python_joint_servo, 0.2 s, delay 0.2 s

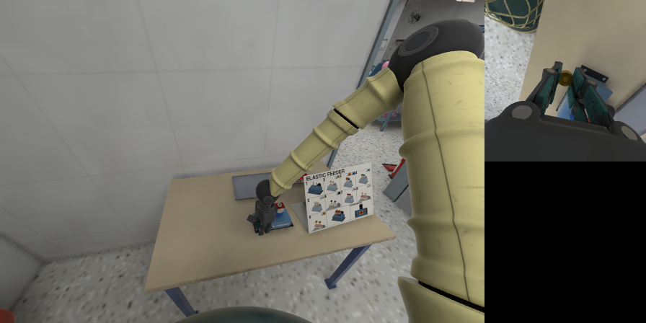R joints 130 17 27 129 100 32 -24, 544 -110 126, 0 0 -100, 96 30 0, 22. Torso joints 741. Camera 138 -4 786, 81 -3 -59, -4 -100 0
arm.servo_j([2.260, 0.305, 0.467, 2.251, 1.744, 0.551, -0.411])
arm.gripper.move(0.022)
torso.move(0.741)

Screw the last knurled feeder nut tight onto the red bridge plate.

arm.servo_j([2.277, 0.477, 0.546, 2.202, 1.823, 0.738, -1.204])
arm.gripper.move(0.012)
